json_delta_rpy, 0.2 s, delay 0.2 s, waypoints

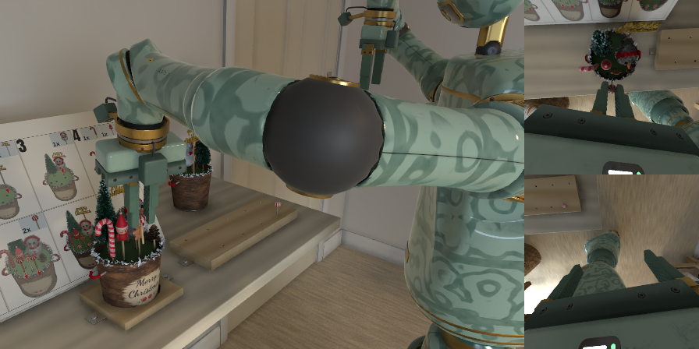R 278 -222 1172, 0 0 -100, -17 -99 0, 110. L 559 305 1012, 13 -10 -99, -58 -81 1, 14. Camera 240 799 1289, 25 -91 -34, -96 -29 5

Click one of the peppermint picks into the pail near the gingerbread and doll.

{"right": {"position": {"x": 0.2, "y": -0.5, "z": -0.3}, "rotation": {"roll": -0.2, "pitch": 0.0, "yaw": 0.3}}, "left": {"position": {"x": 9.9, "y": 5.5, "z": -20.6}, "rotation": {"roll": 0.4, "pitch": -0.2, "yaw": 0.1}, "grip": 0.00}}
